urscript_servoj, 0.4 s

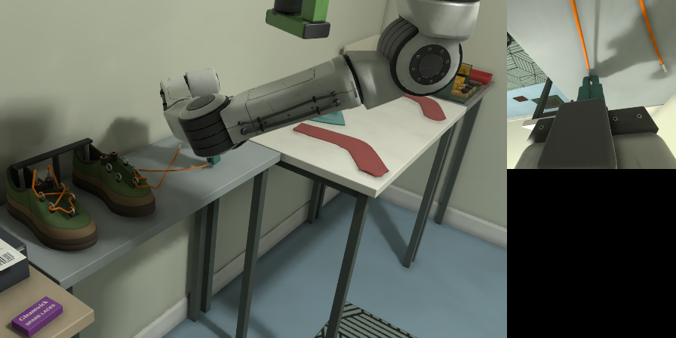R joints -59 63 92 79 -76 -74 -127, 841 59 29, 8 -25 -97, 96 29 1, 5. Torso joints 449. Camera -203 718 664, 70 -54 -47, -56 -82 10
servoj([-1.0334, 1.1007, 1.6028, 1.3863, -1.3188, -1.2925, -2.2092])
rq_move(242)
set_torso([0.449])

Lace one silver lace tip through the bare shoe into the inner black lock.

servoj([-0.9814, 1.0706, 1.5948, 1.3503, -1.3016, -1.2696, -2.2211])
rq_move(207)
